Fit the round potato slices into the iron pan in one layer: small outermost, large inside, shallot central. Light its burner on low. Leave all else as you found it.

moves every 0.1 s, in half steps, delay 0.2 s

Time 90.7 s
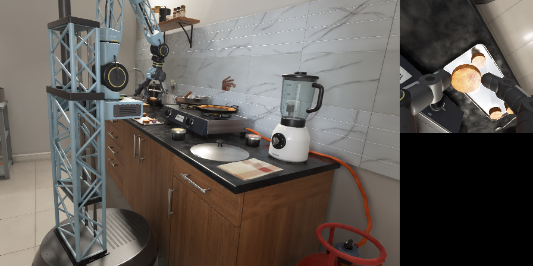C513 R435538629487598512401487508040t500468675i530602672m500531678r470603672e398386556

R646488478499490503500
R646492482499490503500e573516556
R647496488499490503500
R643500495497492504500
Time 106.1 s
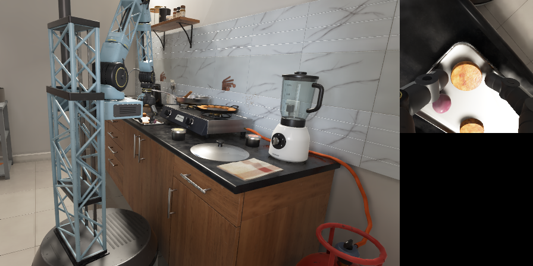C513 R418579646500600500404500528046t500465676i530624657m500534678r470624658e410401608

Ri500492506r500492507
Ri500492506r500494504
Rt500505499i500492506r500496503
R500502500i500492505r500496503
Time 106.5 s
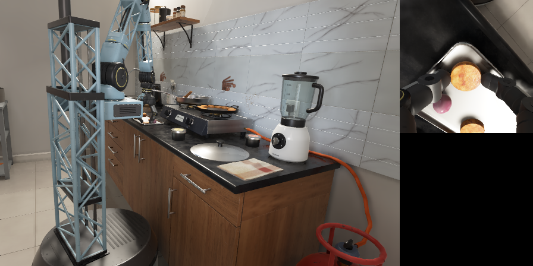C513 R418579646500600500404500528040t500467676i530618662m500530677r470616664e410401608

Ri500492505m500494499r500494504
Ri500492505r500497502
R500498500
R500494500t500505499i500494504r500499501
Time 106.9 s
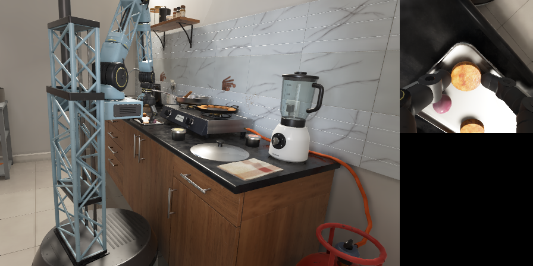C513 R418579646500600500404500528040t500467676i530609668m500530677r470611668e409401609

R500482500
R503468496
R522454481i500498501r500502498
R543446460
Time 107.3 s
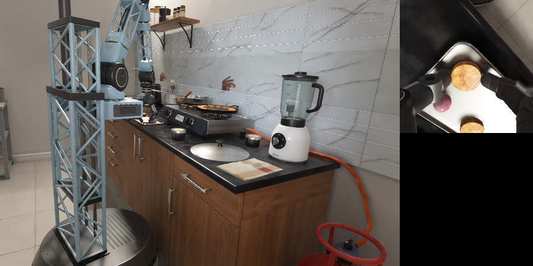C513 R418577646500600500404500528039t500467676i530602673m500530677r470609670e409400607

R566444443501504502500e509466412
R577444433500508504500e508468408
R583446428500508504500
R588446428500510504500
